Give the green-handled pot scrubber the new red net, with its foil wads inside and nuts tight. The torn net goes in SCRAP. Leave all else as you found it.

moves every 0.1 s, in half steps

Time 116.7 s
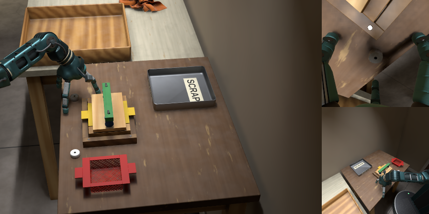C540 R429760576500600500405500469148t500415652i573542652m427542652e373702517

hold
hold
hold
R500496500
R500478500
R501456498
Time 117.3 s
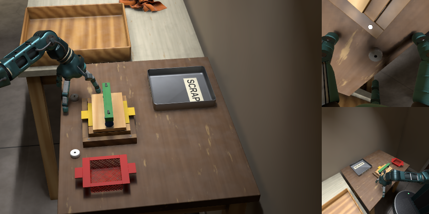C540 R429757576500600500405500469148t500415653i573542652m427542652e373702517

R503430497
R507412492
R523404475500504500500
R539412453500508500500
R556432432500510500500
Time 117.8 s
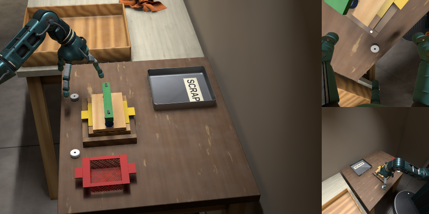C540 R435736569500600501404500473148t500415653i573542652m427542652e376701518

R568450420500512500500
R574460414497514501500
R574466416497514501500
R567480421498512499500
R558496433500510500500
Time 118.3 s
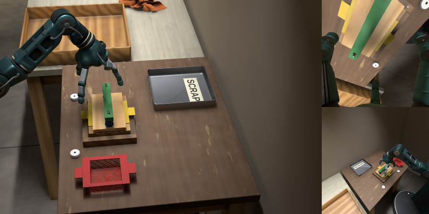C540 R453728548500600500401500484148t500415653i573542652m427542652e384700515

R535516456500506500500
R517528479
R502524494
hold
R499502502
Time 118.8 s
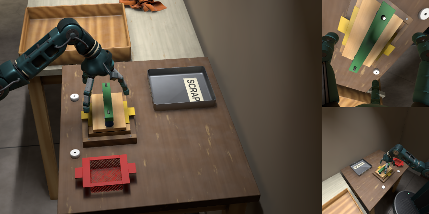C540 R456732544500600500401500485148t500415653i573542652m427542652e385700512

hold
R500502500
R500516500500502500500
R501536503
R501554503
